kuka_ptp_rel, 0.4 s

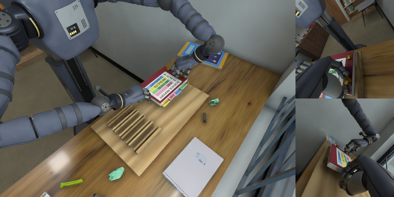R joints 64 52 -99 115 -147 5 -151, 445 -29 45, 20 46 -87, 34 80 50, 8, tips 15 35 124, 21 58 125, 4 59 125, -12 59 122, -28 61 109. L joints 85 21 -103 51 122 -102 -134, 550 175 71, 0 0 -100, 96 27 0, 20, tips 14 -29 124, 23 -64 125, 5 -63 125, -10 -42 56, -22 -42 51. Torso joints 712. Camera 714 -415 630, -33 53 -78, 87 50 -3

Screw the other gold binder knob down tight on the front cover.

R: PTP_REL {A1 0.45, A2 0.15, A3 -0.22, A4 0.23, A5 0.19, A6 0.01, A7 0.11}
R: GRIP(8.1)
L: PTP_REL {A1 0.31, A2 17.06, A3 1.27, A4 20.64, A5 5.37, A6 30.49, A7 43.34}
L: GRIP(23.2)
L: SET_middle({middle_x 0.5, middle_y -0.9, middle_z 0.0})
L: SET_ring({ring_x 0.1, ring_y 2.0, ring_z 6.1})
L: SET_little({little_x -0.6, little_y -0.1, little_z 3.3})
SET_torso({t1 -2.2})
